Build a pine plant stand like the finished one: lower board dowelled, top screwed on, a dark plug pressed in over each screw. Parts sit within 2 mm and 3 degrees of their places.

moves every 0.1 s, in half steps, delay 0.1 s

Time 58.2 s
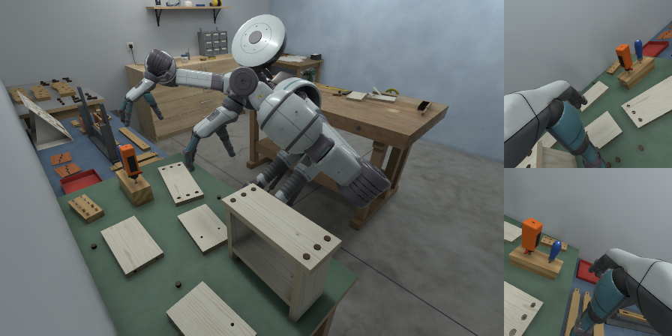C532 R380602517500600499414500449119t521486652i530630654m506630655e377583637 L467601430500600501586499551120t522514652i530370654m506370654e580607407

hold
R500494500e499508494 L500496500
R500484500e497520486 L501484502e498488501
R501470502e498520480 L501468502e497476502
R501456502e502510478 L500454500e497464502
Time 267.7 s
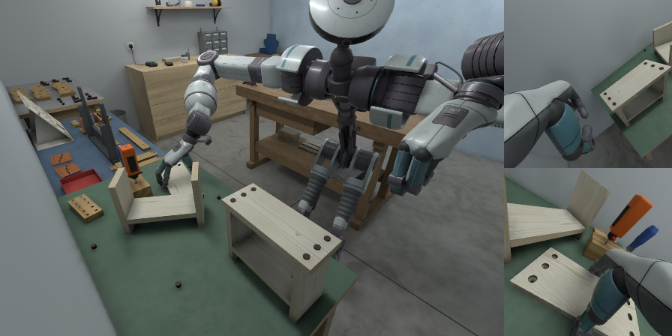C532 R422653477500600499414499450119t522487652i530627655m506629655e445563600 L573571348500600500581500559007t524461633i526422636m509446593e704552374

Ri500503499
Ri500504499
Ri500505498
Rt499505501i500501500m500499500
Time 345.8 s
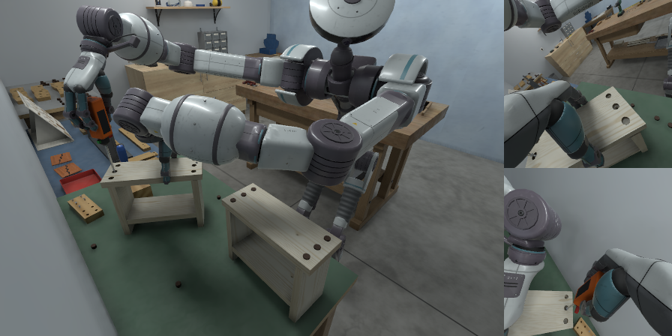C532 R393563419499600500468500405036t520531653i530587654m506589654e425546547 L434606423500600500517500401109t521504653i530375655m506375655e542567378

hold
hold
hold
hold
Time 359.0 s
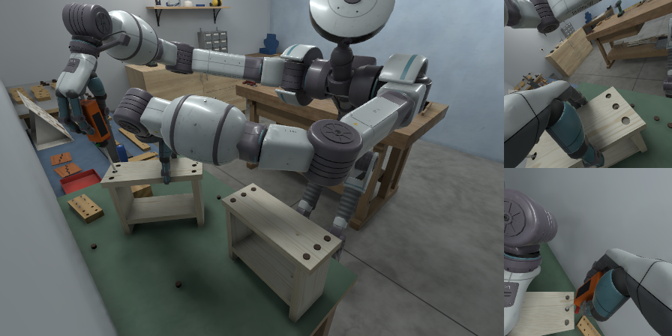C532 R393564415503600508468509406036t519531653i530587654m506589654e424544538 L434606423500600500516500401109t521504653i530375655m506375655e542567378

hold
hold
hold
hold
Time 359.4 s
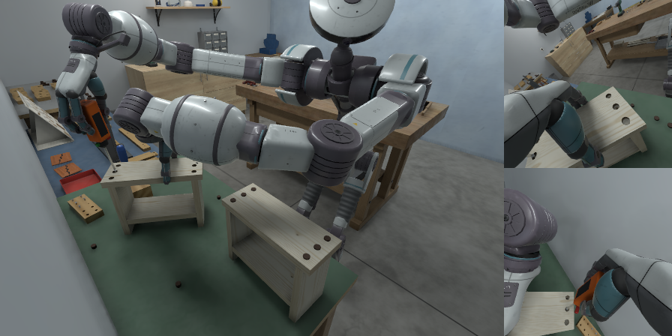C532 R393564415503600508468509406036t519531653i530587654m506589654e424544538 L434606423500600500517500401109t521504653i530375655m506375654e542567378

hold
hold
hold
hold
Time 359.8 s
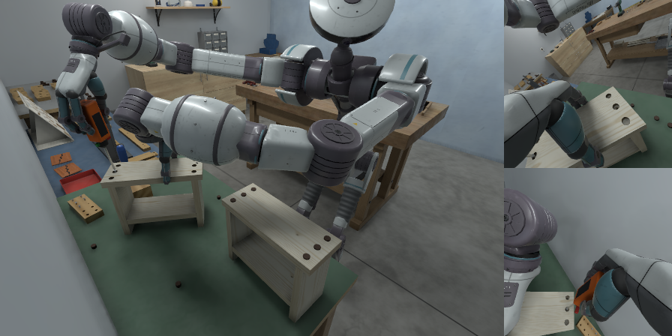C532 R393564415503600508468509406036t519531653i530587654m506589654e424544538 L434606423500600500517500401109t521504653i530375655m506376655e542567378

hold
hold
hold
Lt501490501i500504501
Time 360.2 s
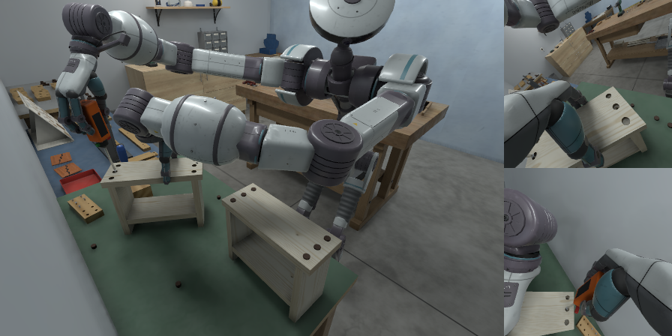C532 R393564414503600508468509406036t520531653i530587654m506589654e424544538 L434606423500600500517500401109t521504653i530375655m506376654e542567378

hold
hold
hold
hold
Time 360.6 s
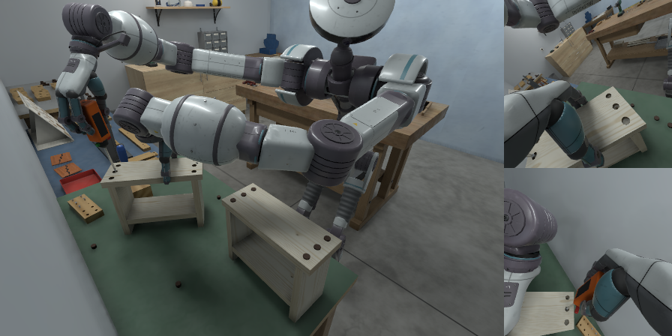C532 R393564415503600508468509406036t520531653i530587654m506589654e424544538 L434606423500600500516500401109t521504653i530375655m506375654e542567378

hold
hold
hold
hold
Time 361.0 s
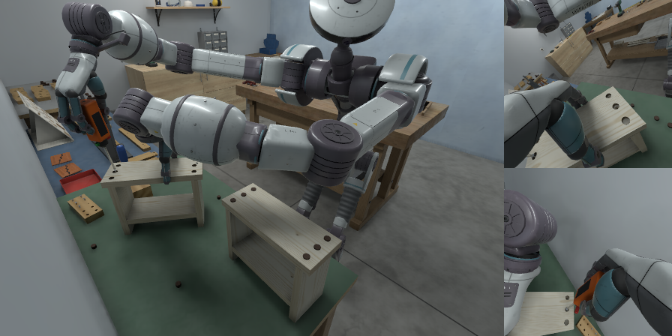C532 R393564415503600508468508406036t520531653i530587654m506588654e424544538 L434606423500600500516500401109t521504653i530375654m506375654e542567378

hold
hold
hold
hold
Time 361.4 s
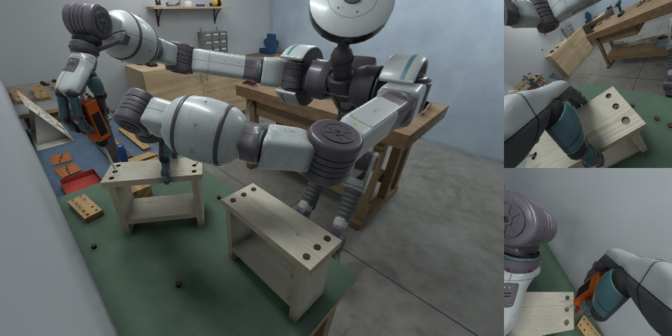C532 R393564415503600508468508406036t520531653i530587654m506589654e424544538 L434606423500600500516500401109t521504653i530375654m506375654e542567378

hold
hold
hold
hold
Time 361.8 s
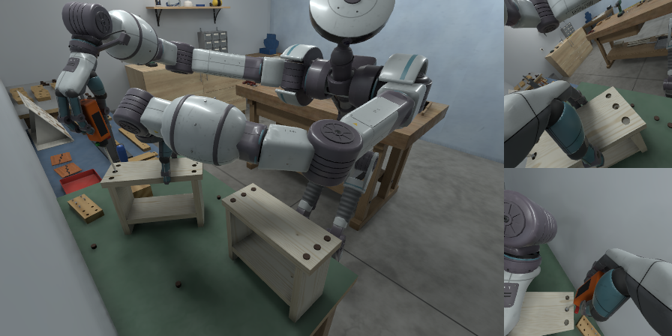C532 R393564415503600508468508406036t520531653i530587654m506589654e424544538 L434606423500600500516500401109t521504653i530375654m506375654e542567378

hold
hold
hold
hold
